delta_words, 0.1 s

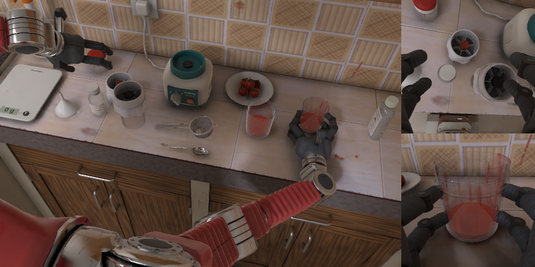R 318 850 711, 13 6 99, 99 0 -13, 63, tips 18 -35 146, 18 44 146, -18 41 146, -18 -33 145. L -284 667 754, 26 80 55, 97 -21 -15, 92, tips 18 54 146, 18 -54 147, -18 -54 146, -18 54 147. Camera 1746, 0 79 61, 100 0 0

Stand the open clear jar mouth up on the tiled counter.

R right 0 close 12t500499500i500500501m500501500r500500501 L right 0 open 1t500500500i500500500m500500500r500500500
